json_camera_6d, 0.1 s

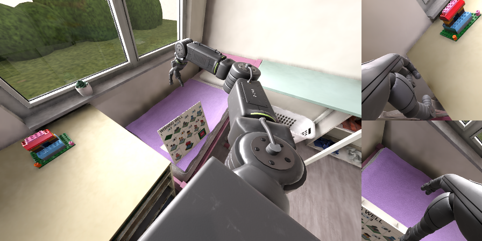R -23 -213 704, 18 79 59, -67 -34 66, 81, tips 13 -10 103, 20 89 104, 6 89 105, -8 33 55, -18 33 50. L -614 286 247, 0 67 74, 71 52 -47, 22, tips 14 -16 90, 13 -63 92, 5 -37 63, -8 -34 55, -18 -33 50. Base. Head -45 48. Camera 1383, 0 -67 -74
{"right": {"position": [-0.023, -0.213, 0.704], "rotation": [-0.718, 0.513, -0.470, -0.672, -0.336, 0.660], "gripper": 0.081, "thumb": [0.013, -0.010, 0.103], "index": [0.020, 0.089, 0.104], "middle": [0.006, 0.089, 0.105], "ring": [-0.008, 0.033, 0.055], "little": [-0.018, 0.033, 0.050]}, "left": {"position": [-0.614, 0.286, 0.247], "rotation": [0.702, -0.525, 0.481, 0.712, 0.518, -0.474], "gripper": 0.022, "thumb": [0.014, -0.016, 0.090], "index": [0.013, -0.063, 0.092], "middle": [0.005, -0.037, 0.063], "ring": [-0.008, -0.034, 0.055], "little": [-0.018, -0.033, 0.050]}, "base": [0.000, 0.000, 0.000], "head": [-0.788, 0.830]}

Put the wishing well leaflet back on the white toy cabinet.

{"right": {"position": [-0.024, -0.209, 0.707], "rotation": [-0.718, 0.512, -0.471, -0.672, -0.335, 0.660], "gripper": 0.081, "thumb": [0.013, -0.007, 0.104], "index": [0.020, 0.088, 0.105], "middle": [0.006, 0.089, 0.105], "ring": [-0.008, 0.033, 0.055], "little": [-0.017, 0.033, 0.050]}, "left": {"position": [-0.615, 0.287, 0.247], "rotation": [0.702, -0.525, 0.481, 0.712, 0.518, -0.474], "gripper": 0.022, "thumb": [0.014, -0.015, 0.090], "index": [0.013, -0.063, 0.092], "middle": [0.006, -0.037, 0.062], "ring": [-0.008, -0.034, 0.055], "little": [-0.018, -0.033, 0.049]}, "base": [0.000, 0.000, 0.000], "head": [-0.787, 0.830]}
